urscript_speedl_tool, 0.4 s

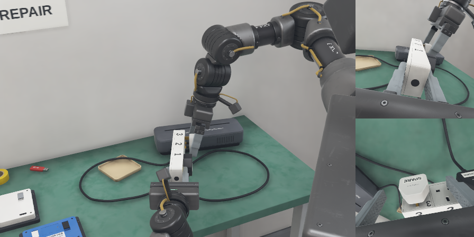R 28 599 1014, -24 97 -1, -3 -1 -100, 110. L -19 604 869, 5 3 100, 100 0 -5, 32. Camera 735, -1 46 89, 100 3 0

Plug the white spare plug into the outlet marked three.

speedl(in_tool([-0.055, 0.002, 0.024, -0.13, 0.14, -1.10]), a=5) # right
rq_move(0) # right
speedl(in_tool([0.000, 0.000, 0.000, 0.00, 0.00, 0.00]), a=5) # left
rq_move(254) # left
